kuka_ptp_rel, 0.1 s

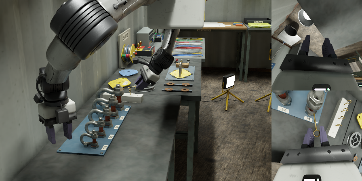R joints 0 68 -82 129 -37 -68 70, 195 -306 127, 65 -5 -75, 40 -82 40, 20. L joints 49 73 -93 120 55 -61 11, 316 366 170, -1 0 -100, -72 -70 1, 38. Torso joints 760. Base. Camera -77 1221 597, 18 -94 -31, -98 -18 -2

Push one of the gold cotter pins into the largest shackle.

R: PTP_REL {A1 -0.24, A2 -1.15, A3 0.67, A4 0.51, A5 1.46, A6 -0.76, A7 8.13}
R: GRIP(0.5)
